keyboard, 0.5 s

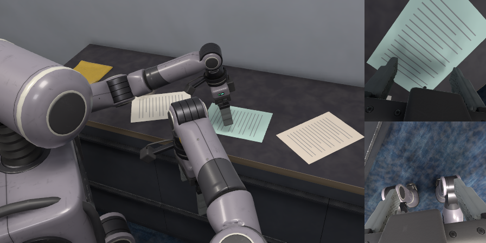R -30 672 586, 0 100 0, 35 0 -94, 94. L 65 789 1008, 17 99 4, 13 2 -99, 90. Camera 1372, -6 63 78, 100 9 0

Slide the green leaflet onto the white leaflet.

L> d16 f9 w2 e20 j1
